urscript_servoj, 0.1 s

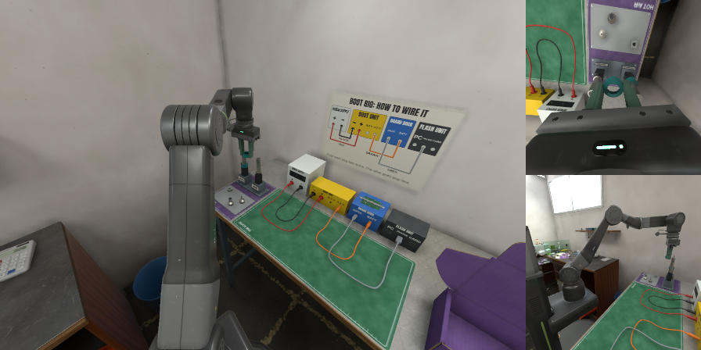R joints 36 46 39 0 95 31, 536 -432 198, 0 0 -100, 92 38 0, 34. Torso joints 347. Base. Head -36 34. Camera -97 -54 587, 67 -49 -56, -59 -81 0
servoj([0.6346, 0.8004, 0.6876, -0.0023, 1.6504, 0.5444])
rq_move(175)
set_torso([0.347])
set_base([0.000, 0.000, 0.0000])
set_head([-0.6327, 0.5963])

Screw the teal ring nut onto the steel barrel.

servoj([0.6729, 0.8374, 0.5919, -0.0022, 1.7103, 0.4187])
rq_move(188)
set_base([0.000, 0.000, -0.0001])
